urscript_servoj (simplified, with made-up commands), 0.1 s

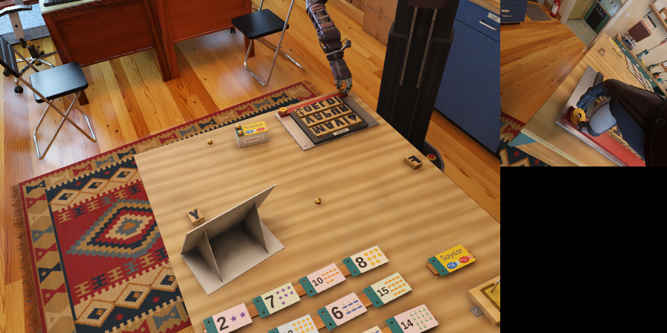R joints -4 62 -22 117 61 -45 -13, 373 -233 42, 0 0 -100, 72 69 0, 20, tips 2 23 103, 20 54 104, 10 57 105, -9 36 47, -18 35 43. Torso joints 774. Base. Camera 1784 22 1005, -65 -32 -70, -37 92 -7
servoj([-0.0744, 1.0896, -0.3789, 2.0386, 1.0711, -0.7883, -0.2349])
rq_move(193)
set_thumb([0.002, 0.023, 0.103])
set_index([0.020, 0.054, 0.104])
set_middle([0.010, 0.057, 0.105])
set_ring([-0.009, 0.036, 0.047])
set_little([-0.018, 0.035, 0.043])
set_torso([0.774])
set_base([0.000, 0.000, 0.0000])

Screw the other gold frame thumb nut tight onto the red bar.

servoj([-0.0684, 1.1608, -0.3310, 2.1248, 1.1055, -0.8329, -0.1619])
rq_move(121)
set_thumb([0.007, 0.005, 0.104])
set_index([0.021, 0.072, 0.105])
set_middle([0.011, 0.073, 0.105])
set_ring([-0.009, 0.035, 0.050])
set_little([-0.018, 0.035, 0.045])
set_base([0.000, 0.000, -0.0003])
